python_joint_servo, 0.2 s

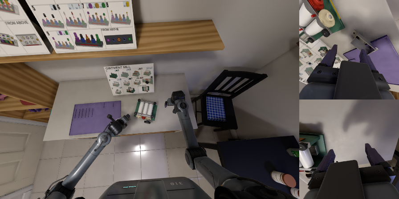R joints 6 -1 -5 87 -2 -92 7, 468 -207 120, 0 0 -100, 0 -100 0, 94. L joints -14 31 -28 113 -11 -62 -90, 375 190 129, 43 -5 -90, -55 78 -31, 70. Torso joints 635. Base. Camera 216 -3 943, 36 -2 -93, -6 -100 0
right.servo_j([0.103, -0.010, -0.079, 1.510, -0.041, -1.611, 0.122])
right.gripper.move(0.094)
left.servo_j([-0.236, 0.543, -0.497, 1.971, -0.191, -1.084, -1.574])
left.gripper.move(0.070)
torso.move(0.635)
base.move(0.000, 0.000, 0.000)

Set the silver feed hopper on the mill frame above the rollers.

right.servo_j([0.104, -0.010, -0.080, 1.509, -0.041, -1.611, 0.123])
left.servo_j([-0.207, 0.368, -0.356, 1.903, -0.242, -1.348, -1.405])
